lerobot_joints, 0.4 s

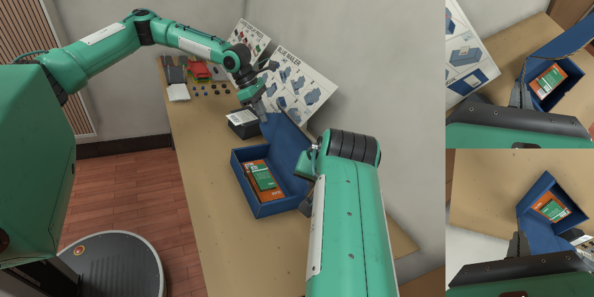R joints 101 39 -94 91 -86 64 6, 707 -132 173, 35 34 -87, -73 68 -2, 2. L joints 106 44 -102 96 96 -50 6, 706 150 171, 44 -43 -79, -72 -70 -1, 2. Torso joints 530. Base. Camera 365 -372 573, 27 68 -68, 95 -29 8
{"right_j1.pos": 101.4, "right_j2.pos": 38.7, "right_j3.pos": -93.5, "right_j4.pos": 91.1, "right_j5.pos": -85.5, "right_j6.pos": 64.2, "right_j7.pos": 6.1, "right_grip.pos": 2, "left_j1.pos": 105.7, "left_j2.pos": 44.0, "left_j3.pos": -101.9, "left_j4.pos": 96.2, "left_j5.pos": 96.2, "left_j6.pos": -50.1, "left_j7.pos": 6.4, "left_grip.pos": 2, "t1.pos": 530.0, "forward.pos": 0.0, "left.pos": 0.0, "turn_left.pos": 0.0}

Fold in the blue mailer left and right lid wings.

{"right_j1.pos": 104.6, "right_j2.pos": 37.4, "right_j3.pos": -98.0, "right_j4.pos": 100.6, "right_j5.pos": -101.9, "right_j6.pos": 64.1, "right_j7.pos": 42.3, "right_grip.pos": 0, "left_j1.pos": 110.4, "left_j2.pos": 41.2, "left_j3.pos": -107.8, "left_j4.pos": 106.3, "left_j5.pos": 72.1, "left_j6.pos": -52.5, "left_j7.pos": 49.9, "left_grip.pos": 0, "t1.pos": 529.4, "forward.pos": 0.1, "left.pos": 0.0, "turn_left.pos": 0.0}
